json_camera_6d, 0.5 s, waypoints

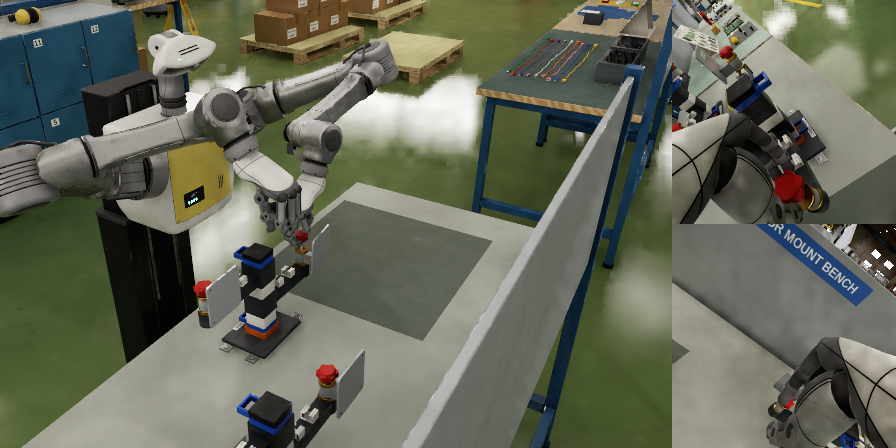R -103 7 1161, -2 87 50, 86 26 -43, 11, tips 15 32 134, 17 70 135, 7 47 80, -11 44 71. L -84 23 1492, 7 78 62, 49 -57 67, 32, tips 15 -26 134, 25 -75 136, 7 -74 135, -11 -46 60. Base. Camera 940, 1 -87 -50
{"right": {"position": [-0.103, 0.007, 1.161], "rotation": [0.505, -0.423, 0.752, 0.863, 0.263, -0.432], "gripper": 0.011, "thumb": [0.015, 0.032, 0.134], "index": [0.017, 0.070, 0.135], "middle": [0.007, 0.047, 0.080], "ring": [-0.011, 0.044, 0.071]}, "left": {"position": [-0.084, 0.023, 1.492], "rotation": [-0.871, -0.251, 0.423, 0.486, -0.567, 0.665], "gripper": 0.032, "thumb": [0.015, -0.026, 0.134], "index": [0.025, -0.075, 0.136], "middle": [0.007, -0.074, 0.135], "ring": [-0.011, -0.046, 0.060]}, "base": [0.000, 0.000, 0.000]}

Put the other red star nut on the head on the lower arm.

{"right": {"position": [-0.104, 0.006, 1.162], "rotation": [0.505, -0.422, 0.753, 0.863, 0.263, -0.432], "gripper": 0.010, "thumb": [0.016, 0.032, 0.134], "index": [0.017, 0.069, 0.135], "middle": [0.007, 0.046, 0.080], "ring": [-0.011, 0.044, 0.071]}, "left": {"position": [-0.085, 0.025, 1.493], "rotation": [-0.872, -0.251, 0.421, 0.485, -0.564, 0.668], "gripper": 0.017, "thumb": [0.015, -0.051, 0.127], "index": [0.024, -0.062, 0.132], "middle": [0.006, -0.062, 0.131], "ring": [-0.011, -0.046, 0.060]}, "base": [0.000, 0.000, 0.000]}
